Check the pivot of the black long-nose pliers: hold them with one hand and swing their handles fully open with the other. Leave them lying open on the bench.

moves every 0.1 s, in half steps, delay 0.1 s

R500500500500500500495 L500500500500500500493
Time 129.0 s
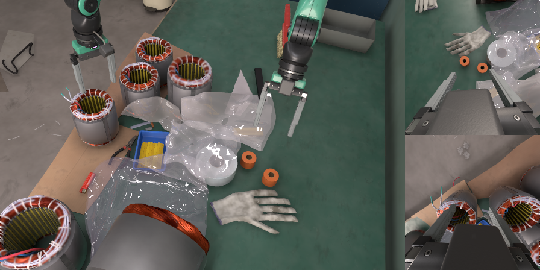C551 R435675430499600492581505559080e466573469 L555675396485588454405500531080e577576463

R495494491496498505500 L497494499498500501500
R484486477489494509484 L494484497497502502482
R478470457479484516500 L489470497492506502500
R473454442470470524491 L484456496490510503485
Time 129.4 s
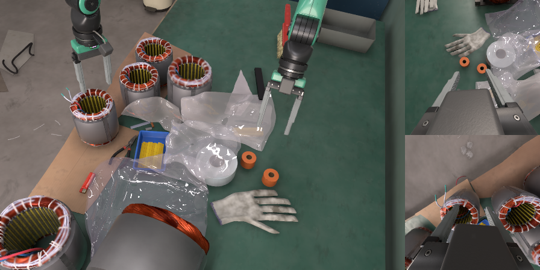C551 R434674427496599488579510560064e467574470 L554673396484587454405500532062e578575464

R483440434467458531500 L478440494487512505500
R496436438468448532493 L471426494485516506486
R513436446474442531500 L463416503483522507500
R524440458479438528494 L454414517485528506489
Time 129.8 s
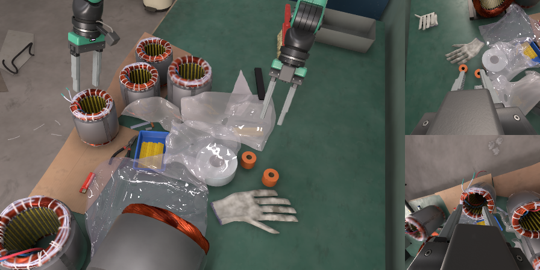C551 R432662416484593466553537576048e475576479 L550660395477582448409500541034e581573473

R537444467484438528500 L450416533487534505500
R543448475485436527494 L447422544490538503491
R551454480488436528500 L446432559495542503500
R556458484490436527495 L445442569497546502500
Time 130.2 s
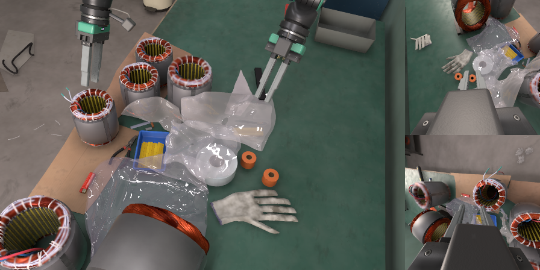C551 R439653411485586452514550585036e480576487 L541647401464578449420502559015e588570481

R560462488493436527500 L448458578500548500500
R564466491493436527495 L454472584503548498500
R566470494493436525500 L463484584505546497500
R571472498493436525495 L469492578505542497500
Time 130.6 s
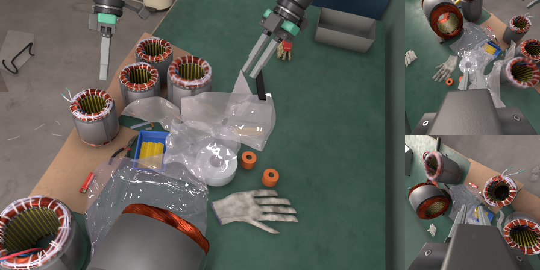C551 R448647409491582444478553582026e484576492 L534641413454579460436502577015e594567483

R573476502493436525500 L476496567506536499500
R576478504492434526496 L481500555506528499500
R578482508492434526500 L488500539504520500500
R580482511492434526500
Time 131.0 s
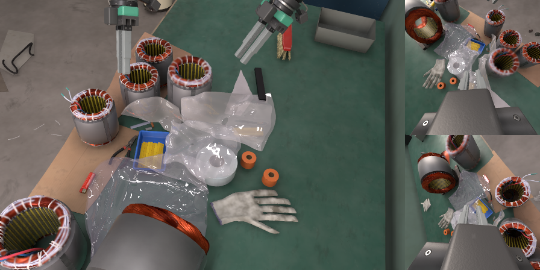C551 R461643410501579439441550564017e486575498 L530640424448581472453500589015e600566482

R582486515491434524500
R584488518491434524497
R584490521490434522500
R584492525490434522500
